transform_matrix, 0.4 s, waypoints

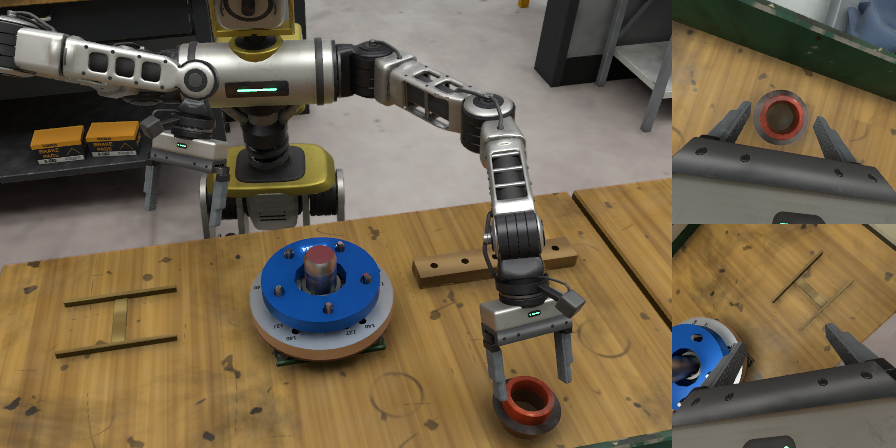R 387 -114 171, 47 -20 -86, -41 -91 -2, 110. L 684 388 82, 49 12 -87, 24 -97 0, 88. Camera 1223 98 841, -76 3 -65, 5 100 -1
right matrix: 0.783 -0.411 0.467 0.387 -0.362 -0.911 -0.196 -0.114 0.506 -0.015 -0.862 0.171; gripper: 0.110
left matrix: 0.841 0.238 0.486 0.684 0.205 -0.971 0.121 0.388 0.501 -0.002 -0.865 0.082; gripper: 0.088

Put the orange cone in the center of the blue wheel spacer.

right matrix: 0.783 -0.413 0.466 0.387 -0.362 -0.911 -0.199 -0.115 0.506 -0.013 -0.862 0.171
left matrix: 0.841 0.238 0.485 0.686 0.206 -0.971 0.120 0.388 0.500 -0.001 -0.866 0.050
